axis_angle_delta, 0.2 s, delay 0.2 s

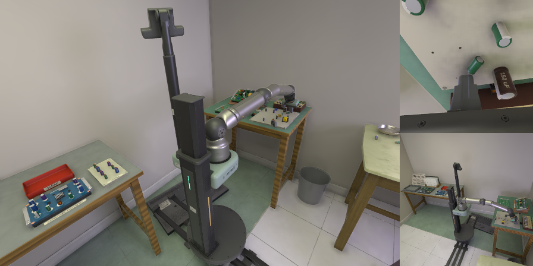R 871 -129 22, 49 -5 -87, 11 99 1, 0. Base. Camera -602 -510 607, 63 61 -47, 66 -75 -8

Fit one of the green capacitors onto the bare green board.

position: 0.1 0.4 0.2; rotation: -1.00 0.06 -0.01 4.8; gripper: 0.0
base: 0.0 0.0 0.0
